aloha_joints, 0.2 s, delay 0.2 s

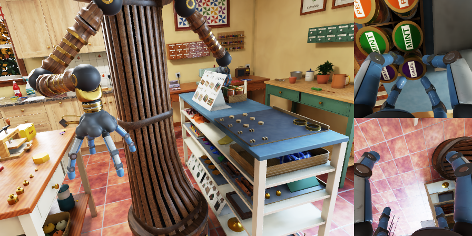R joints -62 -48 69 122 45 -98 -81, 375 -507 155, 0 0 -100, 0 100 0, 195, tips 0 -110 179, 109 0 179, 0 109 179, -109 0 179. L joints 74 40 58 75 -33 -97 -32, -117 875 124, 0 0 -100, 14 -99 0, 64, tips 0 44 179, 42 0 178, -1 -39 177, -42 0 178. Torso joints 642. Base. Camera 1030 -733 505, -71 62 -33, 68 73 -9
[1.293, 0.690, 1.010, 1.309, -0.574, -1.696, -0.552, 0.33, 0.000, 0.044, 0.179, 0.042, 0.000, 0.178, -0.001, -0.039, 0.177, -0.042, 0.000, 0.178, -1.085, -0.844, 1.209, 2.137, 0.784, -1.705, -1.407, 1.00, 0.000, -0.110, 0.179, 0.109, 0.000, 0.179, 0.000, 0.109, 0.179, -0.109, 0.000, 0.179, 0.642, 0.000, 0.000, 0.000]

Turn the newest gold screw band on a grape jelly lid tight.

[1.291, 0.698, 1.002, 1.338, -0.581, -1.732, -0.561, 0.39, 0.000, 0.047, 0.179, 0.047, 0.000, 0.179, 0.000, -0.048, 0.179, -0.047, -0.001, 0.178, -1.085, -0.844, 1.208, 2.136, 0.784, -1.704, -1.407, 1.00, 0.000, -0.110, 0.179, 0.109, 0.000, 0.179, 0.000, 0.109, 0.179, -0.109, 0.000, 0.179, 0.642, 0.000, 0.000, 0.000]
